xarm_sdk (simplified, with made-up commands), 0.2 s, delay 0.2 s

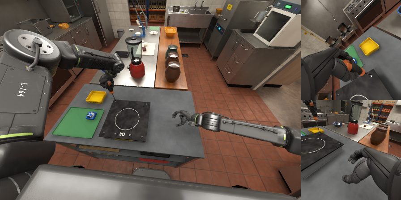R 419 -116 173, -13 51 -85, 97 25 1, 44, tips 12 11 104, 20 67 105, 5 68 105, -8 34 55, -18 33 50. L 583 326 257, 0 -1 -100, 9 -100 1, 26, tips 12 -18 105, 20 -56 105, 4 -57 105, -9 -36 47, -18 -35 43. Base. Head 6 51. Camera 131 7 720, 62 6 -78, 10 -99 0
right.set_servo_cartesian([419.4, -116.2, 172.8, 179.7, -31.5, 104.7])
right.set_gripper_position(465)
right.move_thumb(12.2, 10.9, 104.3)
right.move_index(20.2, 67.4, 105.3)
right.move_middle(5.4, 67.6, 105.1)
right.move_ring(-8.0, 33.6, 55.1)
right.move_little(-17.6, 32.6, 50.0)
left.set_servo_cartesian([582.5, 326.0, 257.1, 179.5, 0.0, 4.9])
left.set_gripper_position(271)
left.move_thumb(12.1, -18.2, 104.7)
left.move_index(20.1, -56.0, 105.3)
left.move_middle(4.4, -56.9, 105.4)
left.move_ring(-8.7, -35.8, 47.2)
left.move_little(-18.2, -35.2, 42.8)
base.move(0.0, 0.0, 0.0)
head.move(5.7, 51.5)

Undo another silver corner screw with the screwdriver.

right.set_servo_cartesian([418.7, -116.4, 172.9, 179.6, -31.6, 104.8])
right.set_gripper_position(467)
right.move_thumb(12.0, 10.8, 104.2)
right.move_index(20.2, 67.6, 105.3)
right.move_middle(4.9, 67.3, 105.0)
right.move_ring(-8.0, 33.7, 54.9)
right.move_little(-17.9, 33.1, 49.5)
left.set_servo_cartesian([581.7, 325.8, 259.5, 179.7, 0.2, -40.3])
left.set_gripper_position(114)
left.move_thumb(13.5, -39.1, 99.4)
left.move_index(18.7, -46.4, 103.1)
left.move_middle(4.4, -47.4, 101.9)
left.move_ring(-8.9, -35.1, 47.0)
left.move_little(-17.9, -35.3, 42.8)
base.move(-0.1, 0.2, 0.0)
